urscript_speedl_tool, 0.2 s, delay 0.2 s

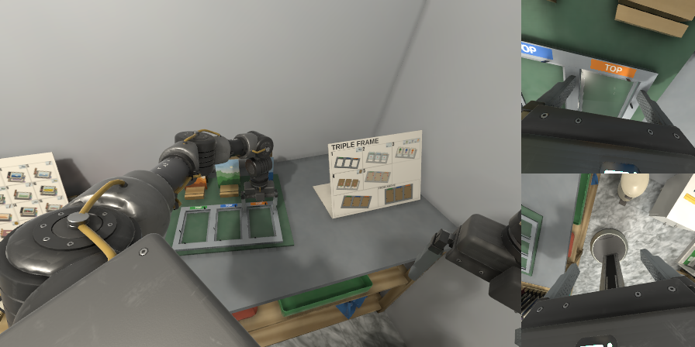R 274 324 112, 0 100 0, 74 0 -67, 110. L -4 698 586, 1 99 -10, 100 0 9, 110. Head 42 41. Camera 732, 0 66 75, 100 0 0

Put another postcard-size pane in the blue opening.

speedl(in_tool([0.000, 0.000, 0.000, 0.00, 0.00, 0.00]), a=5) # right
rq_move(0) # right
speedl(in_tool([0.030, -0.055, -0.126, 0.01, 0.60, 0.00]), a=5) # left
rq_move(0) # left
set_head([0.00, 0.00])
